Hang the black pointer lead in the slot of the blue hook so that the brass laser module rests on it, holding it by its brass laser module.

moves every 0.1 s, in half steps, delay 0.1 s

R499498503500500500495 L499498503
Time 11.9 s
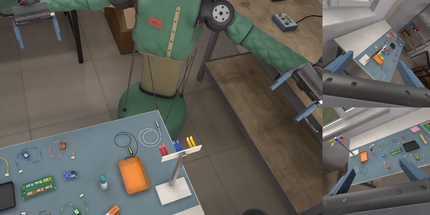C553 R418673435533558425406512468110e341722550 L611659380428546448431463562110e708723475

R506506500
R521520493501498502485
R537538485
R551554481503498503489
R562566477504496505500
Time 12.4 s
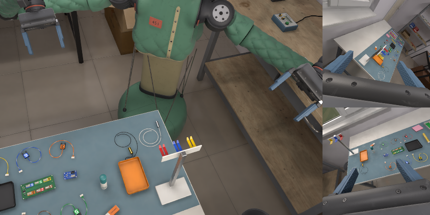C553 R424678432533559426406511467086e341724547 L611659380428546448431463562110e708723475

R570572477504496505488 L501496504
R576576475504496505500
R576574475503496503489
R574572475501496504500
R574572475502496506489
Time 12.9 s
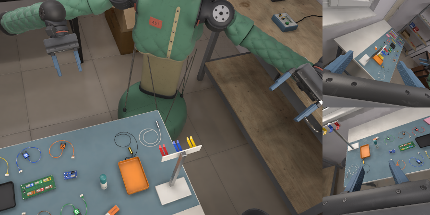C553 R442698425533563429407509464061e346734533 L611659380428546448431463562110e708723475

R575572477504496505500
R574574475504496505488
R574574475504496505500
R576574475504494505500
R573576474503496503500
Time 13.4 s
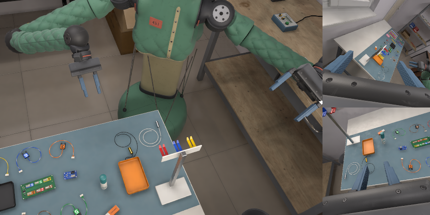C553 R462717418533566433408505461038e356746517 L611659380428546448431463562110e708723475

R571576474503496503500
R570576475504496505500
R571576472502496506497
R566576470501496504500
R563580468503496503500
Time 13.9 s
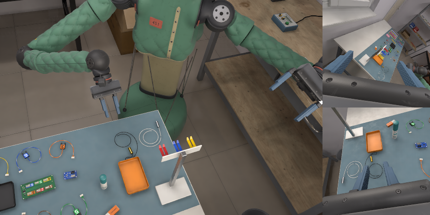C553 R481738410532570436410503457035e369759504 L611659380428546448431463562110e708723475

R557578468504496505500
R549572469504496505500
R537562473
R526550477501498502500
R518540484501498502500
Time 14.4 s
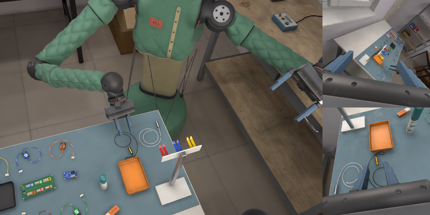C553 R494757402532573439411501455035e380770497 L611659380428546448431463562110e708723475

R510526486
R504514494
R501504497
hold
R499496503
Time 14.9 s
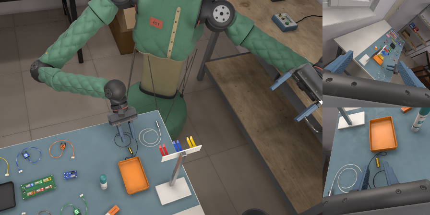C553 R497762399532573439411500454035e384773497 L611659380428546448431463562110e708723475

hold
hold
hold
R497494503
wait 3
R503520491
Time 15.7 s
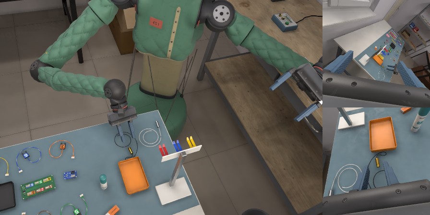C553 R496762399532573439411500454035e383773497 L611659380428546448431463562110e708723475

R508540480501500502500
R511548475
R508540479
R506530487
R504518492
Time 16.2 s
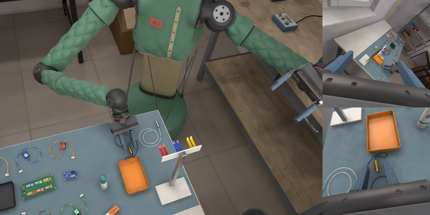C553 R499772394531574440411500454035e386776496 L611659380428546448431463562110e708723475

hold
hold
hold
R499498503500500500465
hold
hold
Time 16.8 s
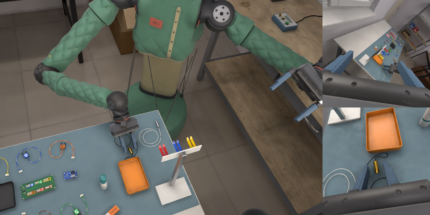C553 R499774393531574440411500454035e387777497 L611659380428546448431463562110e708723475

hold
hold
hold
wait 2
R499482503496492506500
R499468503490482516500
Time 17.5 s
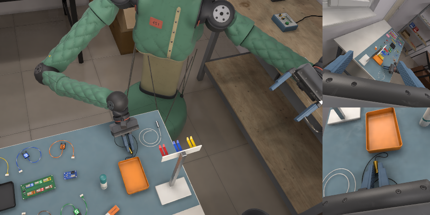C553 R499774393531574440411499454011e387777497 L611659380428546448431463562110e708723475

R501448502484468528500
R503434501480456536500
R504420499477448544500
R506410500473440551500
R513404500472438556500
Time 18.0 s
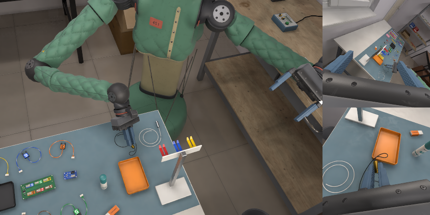C553 R500758393530572438438465429011e382763489 L611659380428546448431463562110e708723475

R515404501472438556500
R519404500470438556500e493390447
R521406499473438558500
R524408496473438558500
R528412495473438558500
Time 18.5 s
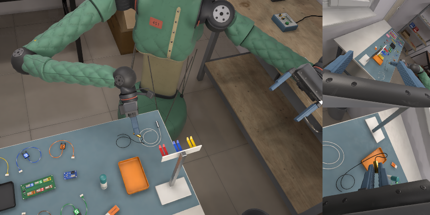C553 R505734392529571436508432428011e379735476 L611659380428546448431463562110e708723475

R534412495473440558500
R538412494473440558500
R543416490473440558500
R546418487473440558500
R551424483473440559500
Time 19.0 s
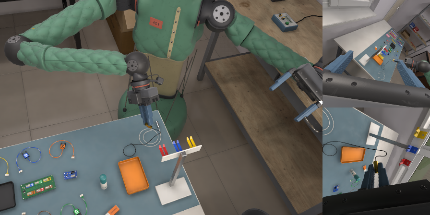C553 R515713390528570434573440468011e383709465 L611659380428546448431463562110e708723475

R554430480473440559500
R555442475476446554500
R554452474478450549500
R546470474482460542500
R537482477485468532500
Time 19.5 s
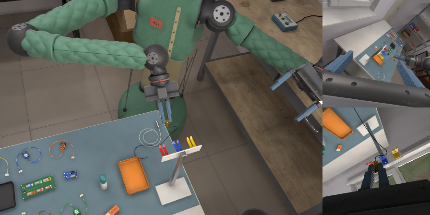C553 R529699383527568432596483520011e395686456 L611659380428546448431463562110e708723475

R526490483491476524500
R515492489492484515500
R507496496496492508500
hold
hold
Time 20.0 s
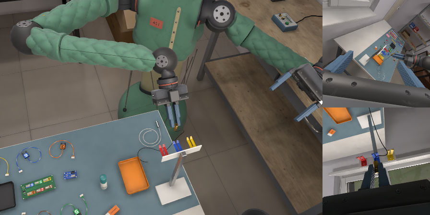C553 R535697379526568432593500536011e401679453 L611659380428546448431463562110e708723475

hold
R499496503
hold
hold
hold
R497506499
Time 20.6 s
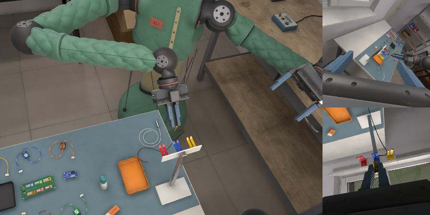C553 R535697379526568432593500536011e401679453 L611659380428546448431463562110e708723475

R496518495
R497530486
R500532481
R505524477498498501500
R507512477
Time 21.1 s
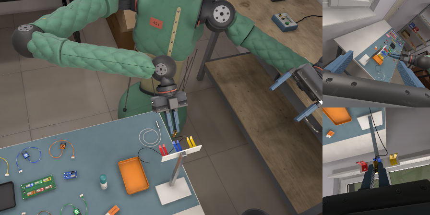C553 R535704375526568432593500536011e401683452 L611659380428546448431463562110e708723475

R510504478
R510500478
R508500480
R507502483
R506504485
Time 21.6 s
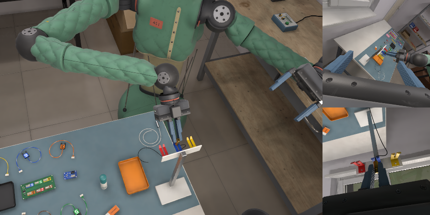C553 R538705369527568432593500537011e405684450 L611659380428546448431463562110e708723475

R505504490
R503502495
R500502500
hold
hold
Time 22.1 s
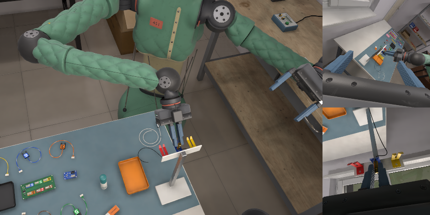C553 R539707366527568431593500537011e407685448 L611659380428546448431463562110e708723475

hold
R499498503500500500525
hold
hold
hold
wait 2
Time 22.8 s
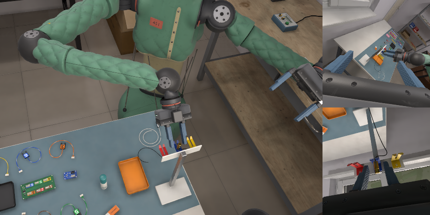C553 R539707366527568432593500537036e407685448 L611659380428546448431463562110e708723475

R496490508
R493482517
R487468532
R480452549
R476438561
R473432566
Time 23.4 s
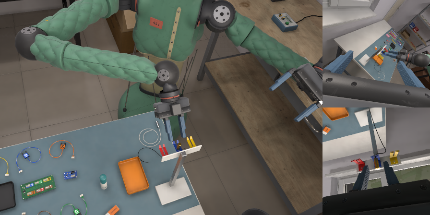C553 R537702372527568431593500537036e404682451 L611659380428546448431463562110e708723475

R477444558
R483456544
R490474527
R496486512
hold
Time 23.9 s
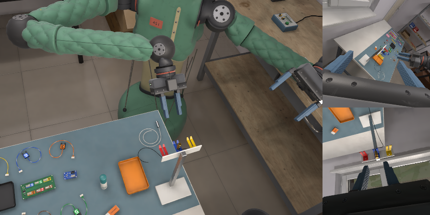C553 R532690384527568431593500537036e398675456 L611659380428546448431463562110e708723475

hold
hold
hold
hold
hold
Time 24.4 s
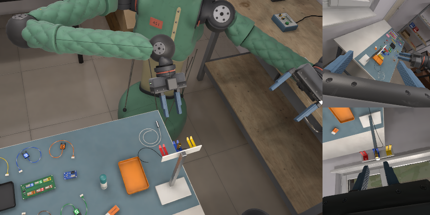C553 R532689385527568432593500536036e398675456 L611659380428546448431463562110e708723475

hold
hold
hold
hold
hold
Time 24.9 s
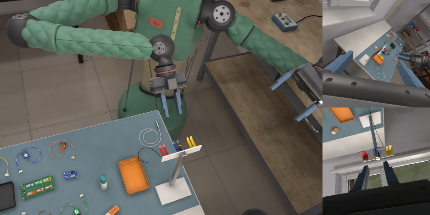C553 R532689384527568432593500536036e398675456 L611659380428546448431463562110e708723475

done
